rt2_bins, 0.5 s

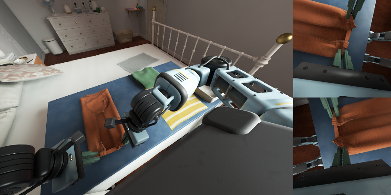R 360 -37 821, 9 42 -90, 100 -4 9, 4. L 364 83 821, 7 -41 -91, -100 1 -8, 8. Base. Head -31 49. Camera 204 -41 1231, 56 -34 -75, -52 -85 0

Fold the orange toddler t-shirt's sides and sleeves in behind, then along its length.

0 139 126 159 128 132 128 255 139 130 159 127 132 128 238 128 128 128 128 128
